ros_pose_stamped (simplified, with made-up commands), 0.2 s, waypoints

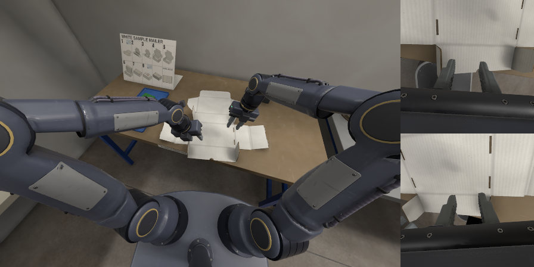R 452 -109 122, -4 24 -97, -1 -97 -24, 36. L 371 60 114, 21 -32 -92, -3 -95 32, 39. Base. Head 6 54. Camera 44 7 613, 58 6 -81, 10 -99 0
right_pose: {position: {x: 0.4517, y: -0.1085, z: 0.1223}, orientation: {x: -0.992, y: 0.002, z: 0.020, w: 0.121}}
right_gripper: {position: 0.0356}
left_pose: {position: {x: 0.3715, y: 0.0602, z: 0.1139}, orientation: {x: 0.981, y: 0.001, z: 0.108, w: 0.162}}
left_gripper: {position: 0.0386}
base: {forward: 0.0000, left: 0.0000, turn_left: 0.000}
head: {pan: 0.100, tilt: 0.951}

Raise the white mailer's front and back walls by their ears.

right_pose: {position: {x: 0.5088, y: -0.1246, z: 0.1216}, orientation: {x: -0.998, y: 0.001, z: 0.037, w: 0.057}}
left_pose: {position: {x: 0.3699, y: 0.0780, z: 0.1137}, orientation: {x: 0.974, y: -0.001, z: 0.205, w: 0.094}}
left_gripper: {position: 0.0356}
base: {forward: 0.0001, left: 0.0001, turn_left: 0.001}
